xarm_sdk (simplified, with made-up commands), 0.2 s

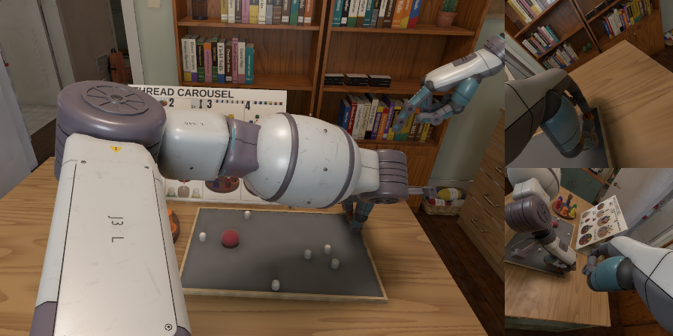R 802 -261 251, 0 0 -100, 39 92 0, 0, tips 44 96 117, 40 136 150, 8 50 80. L 797 -108 21, 13 -1 -99, -99 2 -13, 5, tips 24 -38 133, 27 -74 135, 9 -54 80. Camera 181 204 530, 86 -10 -50, -10 -99 3
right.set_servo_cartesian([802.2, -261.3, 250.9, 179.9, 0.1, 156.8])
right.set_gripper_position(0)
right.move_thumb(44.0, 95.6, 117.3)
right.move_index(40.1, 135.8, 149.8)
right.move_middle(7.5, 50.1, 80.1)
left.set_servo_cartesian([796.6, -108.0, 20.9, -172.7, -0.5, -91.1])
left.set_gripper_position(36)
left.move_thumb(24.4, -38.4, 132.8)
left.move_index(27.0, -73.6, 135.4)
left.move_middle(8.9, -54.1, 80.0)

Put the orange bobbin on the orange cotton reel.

right.set_servo_cartesian([802.0, -260.8, 251.2, 179.9, 0.2, 156.8])
right.move_thumb(43.9, 95.6, 117.3)
right.move_index(40.4, 135.6, 149.4)
right.move_middle(7.5, 49.5, 80.4)
left.set_servo_cartesian([795.8, -83.0, 40.4, -172.8, -0.5, -91.0])
left.set_gripper_position(0)
left.move_thumb(25.2, -43.4, 131.1)
left.move_index(27.9, -68.0, 133.2)
left.move_middle(8.9, -54.6, 78.8)
